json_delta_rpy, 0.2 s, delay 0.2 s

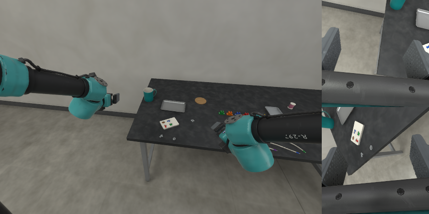R 456 -214 1052, 81 4 -59, -37 -73 -57, 94. L 590 328 1116, 90 4 -43, 2 -100 -5, 94. Camera 55 9 1512, 77 8 -63, 10 -99 0

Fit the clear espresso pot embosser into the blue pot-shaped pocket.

{"left": {"position": {"x": 1.1, "y": -10.5, "z": -3.0}, "rotation": {"roll": -2.5, "pitch": -0.2, "yaw": 3.0}, "grip": 0.68}}
